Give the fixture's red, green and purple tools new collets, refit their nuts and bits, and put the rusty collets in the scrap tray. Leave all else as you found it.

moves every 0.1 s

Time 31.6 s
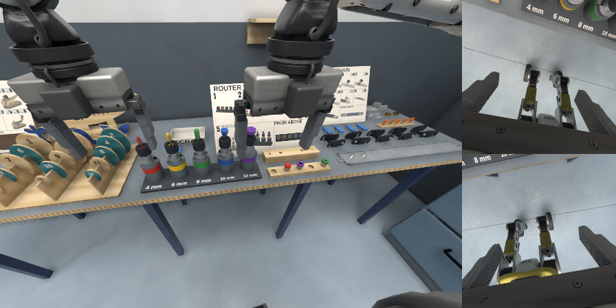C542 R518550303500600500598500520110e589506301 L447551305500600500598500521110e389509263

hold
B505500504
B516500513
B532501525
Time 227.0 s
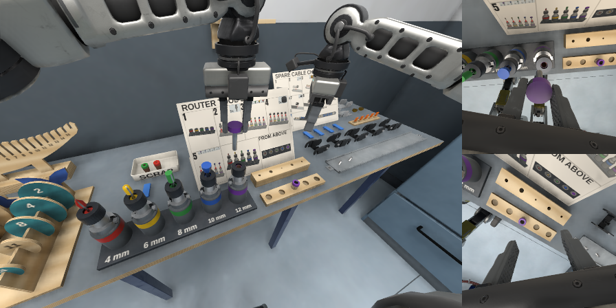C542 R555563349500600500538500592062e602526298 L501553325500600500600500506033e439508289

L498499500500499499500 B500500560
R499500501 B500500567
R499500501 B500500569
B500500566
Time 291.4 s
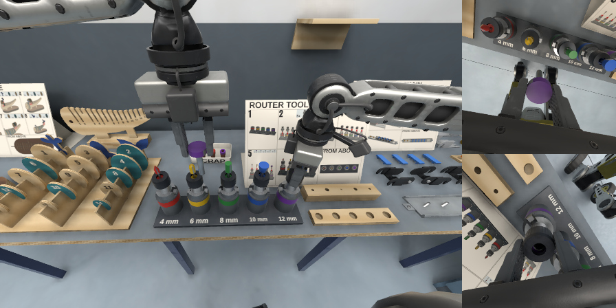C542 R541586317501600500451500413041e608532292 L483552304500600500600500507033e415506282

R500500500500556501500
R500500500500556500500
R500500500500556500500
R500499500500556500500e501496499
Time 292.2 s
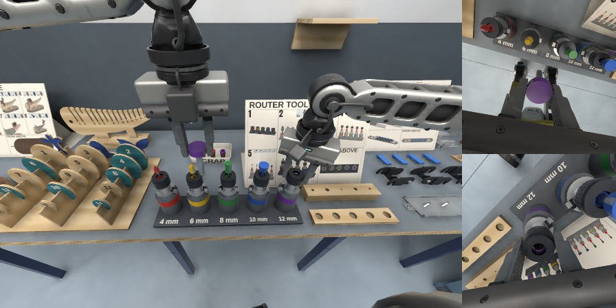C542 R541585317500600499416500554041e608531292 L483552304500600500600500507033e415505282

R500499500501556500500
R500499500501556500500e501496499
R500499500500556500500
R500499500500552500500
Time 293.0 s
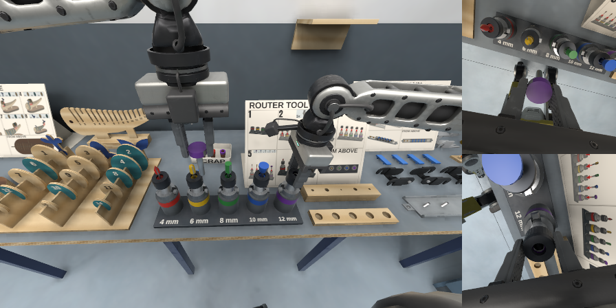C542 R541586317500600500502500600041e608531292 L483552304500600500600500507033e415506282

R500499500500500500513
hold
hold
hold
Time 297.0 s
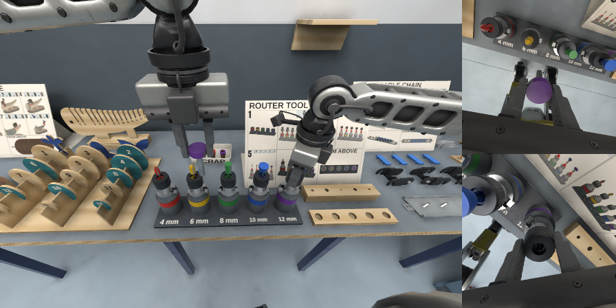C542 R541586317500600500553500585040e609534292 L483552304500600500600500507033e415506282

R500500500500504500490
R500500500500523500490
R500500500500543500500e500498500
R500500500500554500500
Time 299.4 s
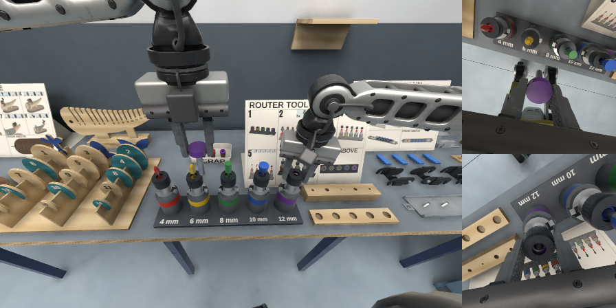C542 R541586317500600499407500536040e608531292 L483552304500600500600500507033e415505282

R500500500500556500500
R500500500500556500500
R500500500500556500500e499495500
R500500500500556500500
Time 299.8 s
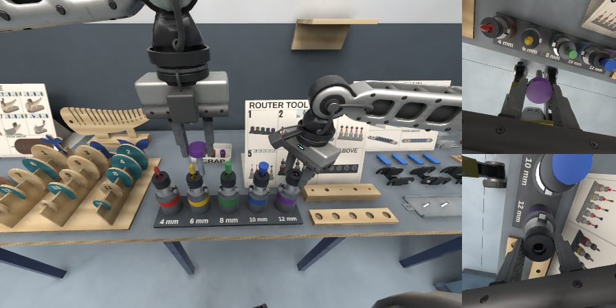C542 R541586317500600500463500593040e609531292 L483552304500600500600500507033e415506282

R500500500500552500500
R500500500500533500500
hold
R500500500500502500500
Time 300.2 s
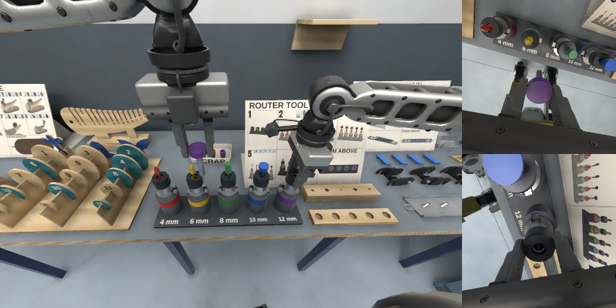C542 R541586317500600500501500600040e609531292 L483552304500600500600500507033e415506282

hold
R500500500500500500514
hold
hold
hold
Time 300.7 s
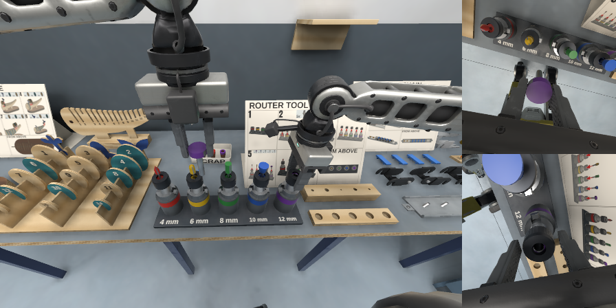C542 R541586317500600500501500600054e609531292 L483552304500600500600500507033e415506282

R500500500500496500500
R500500500500477500500
R500500500500456500500
R500499500500445500500
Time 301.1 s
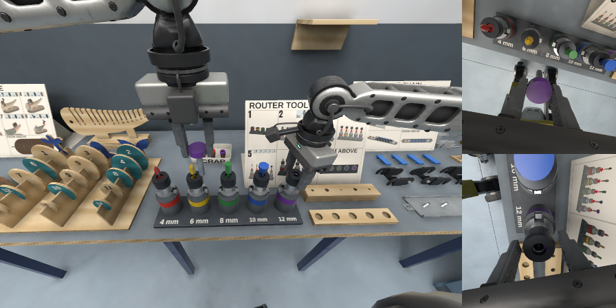C542 R541586317500600500479500598054e609531292 L483552304500600500600500507033e415506282

R500500500501443500500e501499499
R500500500501443500500
R500500500500443499500
R500500500500443499500
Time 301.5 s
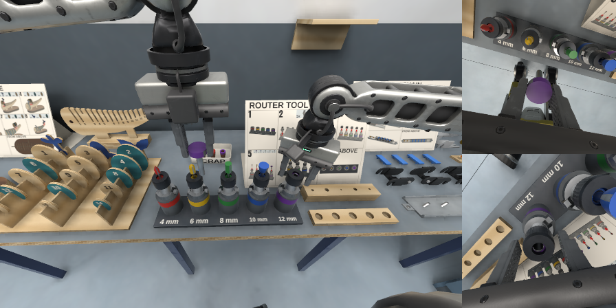C542 R541586317500600500409500541054e608531292 L483552304500600500600500507033e415506282

R500500500500443500500
R500500500500443500500e502500499
R501500500500444500500
R500500500500443500500
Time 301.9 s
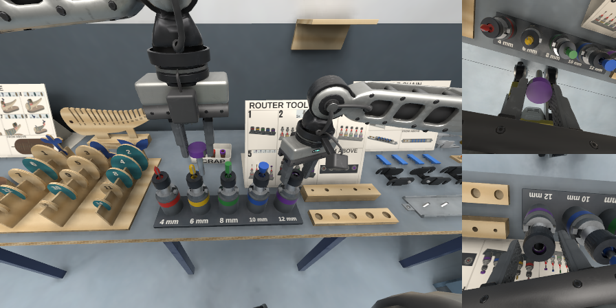C542 R541586317500600500405500469054e608532292 L483552304500600500600500507033e415506282

R500500500500443500500e500500500
R500500500501443500500
R500500500501443500500
R500500500500443500500
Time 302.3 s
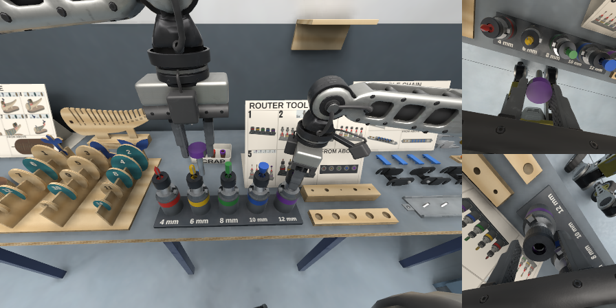C542 R541586317500600500469500405054e609533292 L483552304500600500600500507033e415506282

R500500500500443500500e499498500
R500500500500443500500
R500500500500443500500
R500500500500444500500
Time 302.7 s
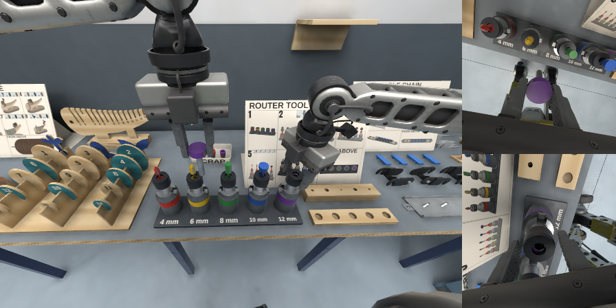C542 R541586317500600500550500413054e609533292 L483552304500600500600500507033e415506282

R500500500500444500500
R500500500500443499500e501498500
R500500500500443499500
R500499500500443500500
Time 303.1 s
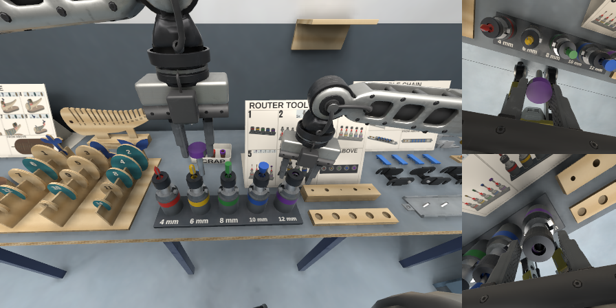C542 R541586317500600500598500479054e608532292 L483552304500600500600500507033e415506282

R500500500500443500500
R500500500500443500500
R500500500500444500500e500500500
R500500500500450500500
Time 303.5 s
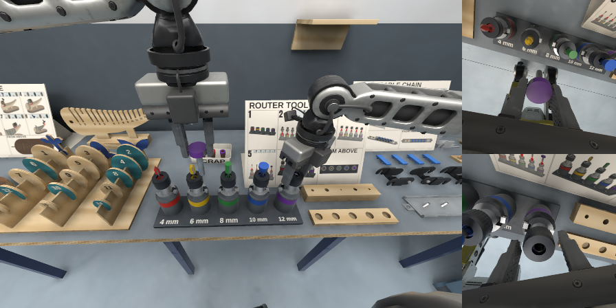C542 R541586317500600500587500549054e609533292 L483552304500600500600500507033e415505282

R500500500501459500500
R500500499501475500500
hold
hold
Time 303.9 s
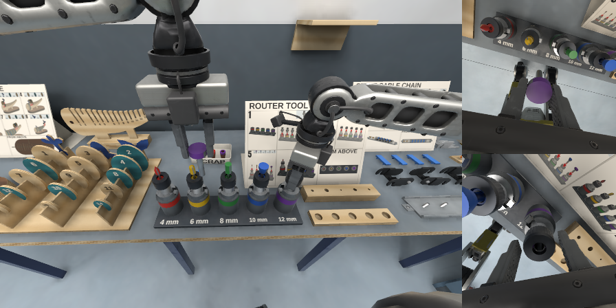C542 R541586317500600500553500585054e609534292 L483553304500600500600500507033e415506282

R500500500500501500460
R500500500500500500460
R500500500500500500460
R500500500499500500490
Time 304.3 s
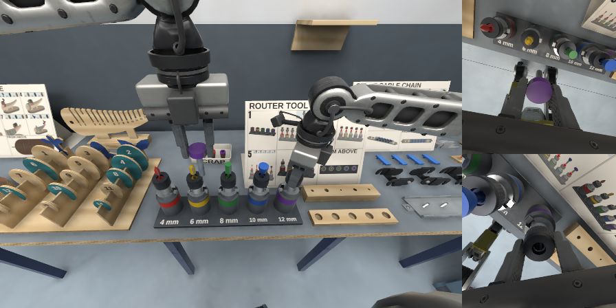C542 R541586317500600500553500585041e609534292 L483553304500600500600500507033e415506282

R500500500500504500490
R500500500500522500490
R500500500500542500500e499496500
R500500500500552500500
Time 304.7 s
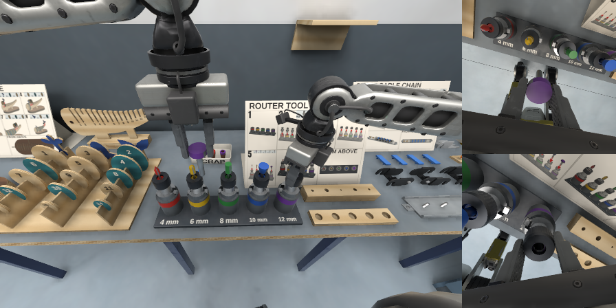C541 R541586317500600500570500571041e609533292 L483552304500600500600500507033e415506282

R500500500499553500500
R500500500500553500500
R500500500500554500500
R500500500500554501500
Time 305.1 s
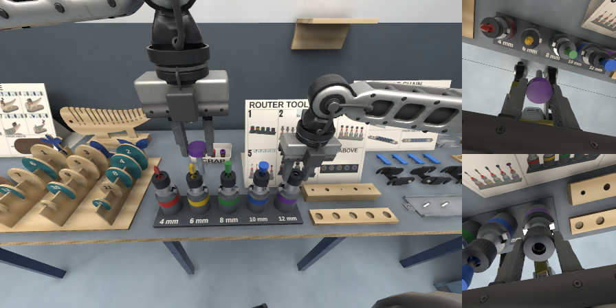C542 R541586317500600500600500492041e608533292 L483552304500600500600500507033e415505282

R500500500500554501500e500496499
R500500500500554500500
R500500500500554500500
R500500500500554501500
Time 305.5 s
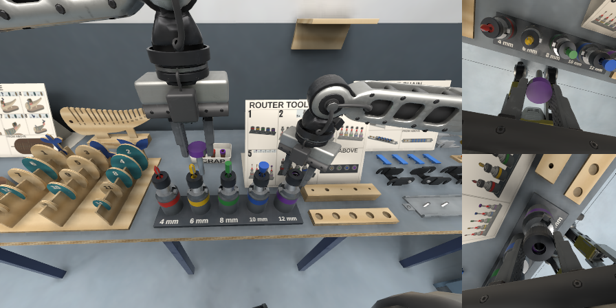C542 R541586317501600500564500423041e608532292 L483552304500600500600500507033e415505282

R500500500500554501500
R500500500500554500500
R500500500500554500500e500498500
R501500500500553500500
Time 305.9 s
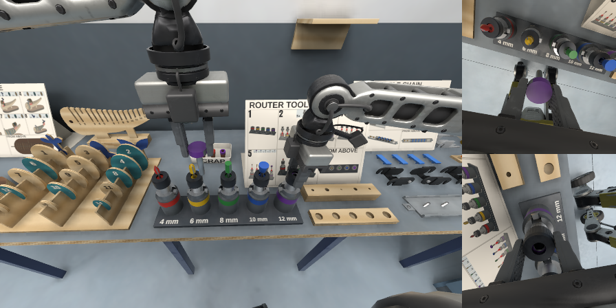C542 R541586317500600500490500400041e608532292 L483552304500600500600500507033e415506282

R501500500500553500500
R500500500500554500500
R500500500500554500500e501496499
R500500500500554500500
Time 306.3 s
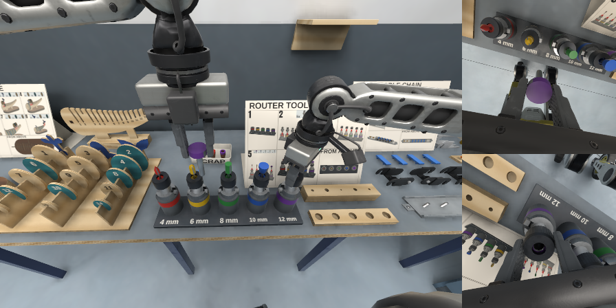C542 R541586317500600500423500437041e608532292 L483552304500600500600500507033e415506282

R500500500500554500500
R500500500500554500500
R500500500500554500500
R500500500500554500500
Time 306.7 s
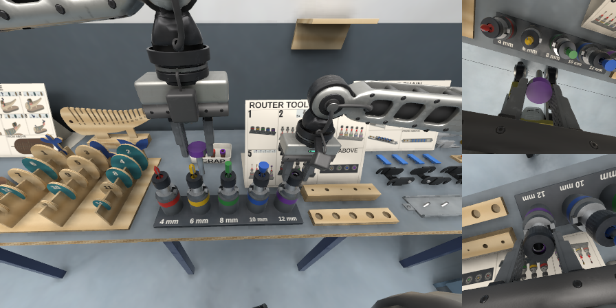C542 R541586317500600500401500511041e608532292 L483552304500600500600500507033e415505282

R500500500500554500500e502498499
R500500500500553500500
R500500500500553500500
R500500500500554501500
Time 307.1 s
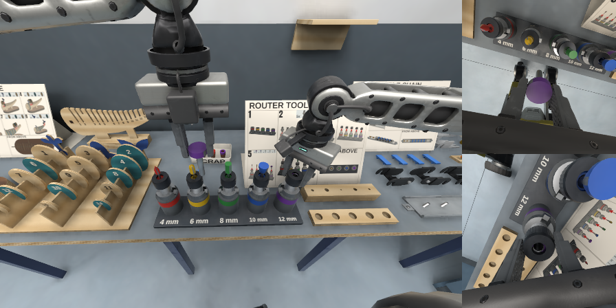C542 R541586317500600500437500578041e608532292 L483552304500600500600500507033e415506282

R500500500500551501500e500498499
R500500500500533500500
R500500500500514500500
hold
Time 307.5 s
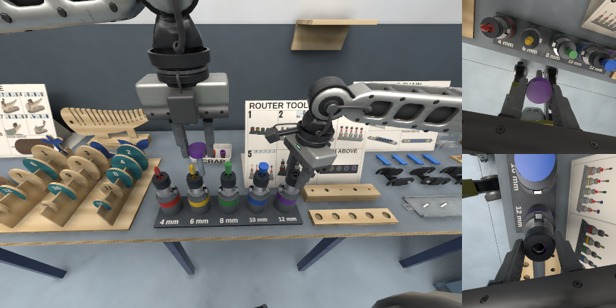C542 R541587317500600500479500598041e608531292 L483552304500600500600500507033e415506282

hold
R501500500500502500515
hold
hold
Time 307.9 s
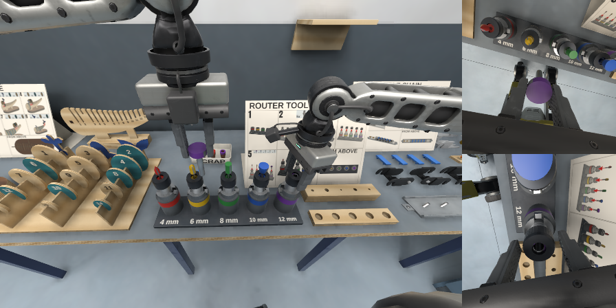C542 R541587317500600500480500598055e609531292 L483552304500600500600500507033e415506282

hold
R499498500
R499489500
R500477500
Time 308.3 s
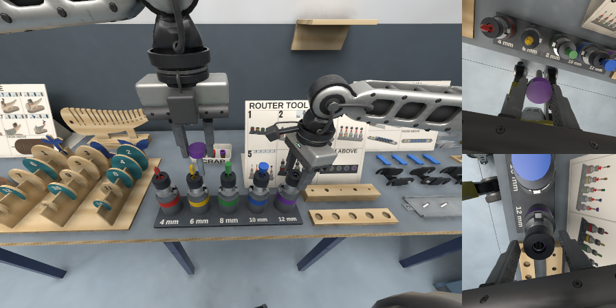C542 R541585317500600500481500598056e608531292 L483552304500600500600500507033e415506282

R500465500
R500458500
R500463500
R500473499
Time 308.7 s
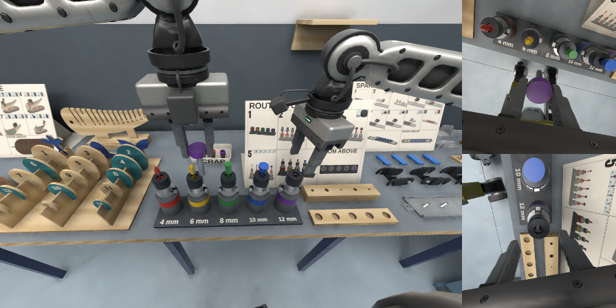C542 R541569317500600500481500598056e608526292 L483552304500600500600500507033e415506282

R500486499
R500495500
hold
hold
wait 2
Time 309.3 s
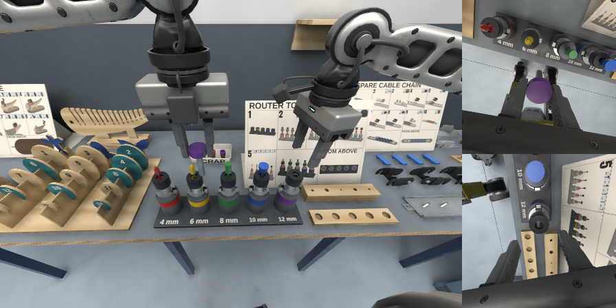C542 R541565317500600500481500598056e607525292 L483552304500600500600500507033e415506282

B500500496
B500500484
B500500468
B500500452
